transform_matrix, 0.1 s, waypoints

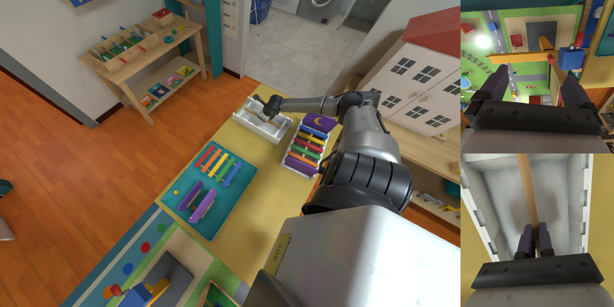R 362 -657 58, 33 -20 -92, -6 -98 19, 11. L 349 383 329, 8 -5 -100, -28 -96 2, 94. Base. Head -57 64. Camera 194 -52 795, 24 -36 -90, -84 -55 0
right matrix: 0.942 -0.055 0.330 0.362 0.012 -0.980 -0.199 -0.657 0.334 0.192 -0.923 0.058; gripper: 0.011
left matrix: 0.956 -0.281 0.084 0.349 -0.278 -0.959 -0.049 0.383 0.095 0.023 -0.995 0.329; gripper: 0.094
base: 0.000 0.000 0.000
head: -0.993 1.125

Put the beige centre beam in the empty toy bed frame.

right matrix: 0.938 -0.057 0.342 0.361 -0.050 -0.998 -0.028 -0.661 0.343 0.009 -0.939 0.051; gripper: 0.000
head: -0.991 1.125
